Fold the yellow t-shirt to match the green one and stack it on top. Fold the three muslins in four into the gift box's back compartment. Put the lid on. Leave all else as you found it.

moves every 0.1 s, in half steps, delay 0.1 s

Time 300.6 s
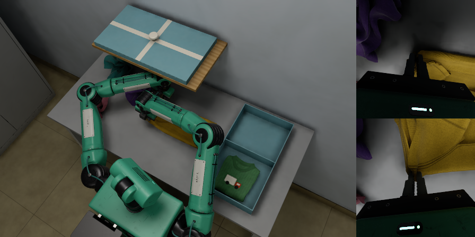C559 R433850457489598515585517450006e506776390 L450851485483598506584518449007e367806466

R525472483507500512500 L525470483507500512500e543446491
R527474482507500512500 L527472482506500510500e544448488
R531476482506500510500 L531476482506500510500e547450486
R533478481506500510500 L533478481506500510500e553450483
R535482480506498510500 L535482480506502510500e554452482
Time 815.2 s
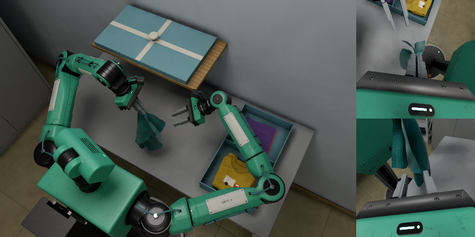C559 R471783414411544489487500599036e556777337 L446759409542588479466494406002e361756472

hold
hold
hold
hold
hold
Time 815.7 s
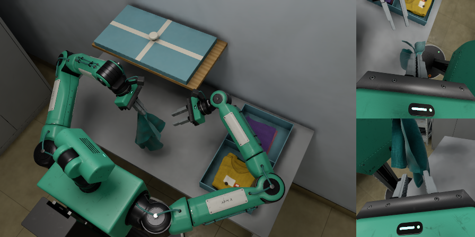C559 R471783415411544489487500599036e556777337 L446759409542588479466494406002e361756472

hold
hold
hold
hold
hold
hold
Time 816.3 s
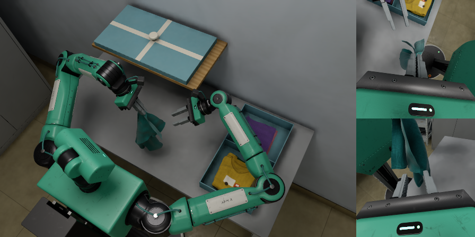C559 R471783415411544489487500599036e556777337 L446759409542588479466494406002e361756472

hold
R500500493499504498508
R500500484499508498523
R499502478501514497500
R498504473501520497518
R493502472497522499500
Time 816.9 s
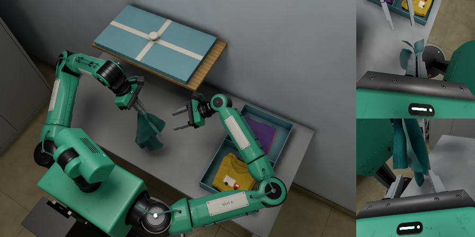C559 R471784412411545494493500600059e557777332 L446759409542588479466494406002e361756472

R489502474496522500518
R484504477491520501500e506492459
R481504476488520500514e503490466
R481504479488518500500e502488471
R482504485489516502500
